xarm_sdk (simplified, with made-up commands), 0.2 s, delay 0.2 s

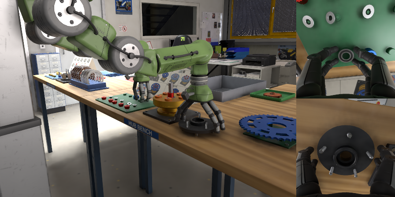R 438 -256 873, 0 -1 -100, 1 100 -1, 126, tips 18 -85 140, 18 85 140, -18 85 140, -18 -85 140. L 585 181 873, 0 0 -100, 32 95 0, 37, tips 18 27 147, 18 -26 147, -18 -27 147, -18 26 147. Base. Camera -272 -695 1183, 70 67 -25, 69 -72 -3
right.set_servo_cartesian([437.7, -255.5, 873.0, -179.7, 0.1, 179.4])
right.set_gripper_position(850)
right.move_thumb(18.4, -85.1, 139.7)
right.move_index(18.4, 85.0, 139.9)
right.move_middle(-18.4, 85.0, 139.9)
right.move_ring(-18.4, -85.0, 139.9)
left.set_servo_cartesian([585.0, 180.8, 873.3, 179.8, -0.3, 161.2])
left.set_gripper_position(250)
left.move_thumb(18.3, 26.8, 146.7)
left.move_index(18.4, -26.3, 146.8)
left.move_middle(-18.4, -26.6, 146.6)
left.move_ring(-18.4, 25.8, 146.9)
base.move(0.0, 0.0, 0.0)

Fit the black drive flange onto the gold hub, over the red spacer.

right.set_servo_cartesian([437.9, -254.9, 873.1, -179.7, 0.1, 179.4])
right.move_thumb(18.4, -72.3, 146.9)
right.move_index(18.4, 71.5, 146.8)
right.move_middle(-18.4, 71.5, 146.8)
right.move_ring(-18.4, -71.5, 146.8)
left.set_servo_cartesian([585.2, 180.8, 873.2, 179.8, -0.3, 161.2])
left.set_gripper_position(169)
left.move_thumb(18.3, 20.3, 146.7)
left.move_index(18.4, -19.2, 146.9)
left.move_middle(-18.4, -20.4, 146.6)
left.move_ring(-18.4, 19.0, 146.9)
base.move(-0.1, 0.0, 0.0)
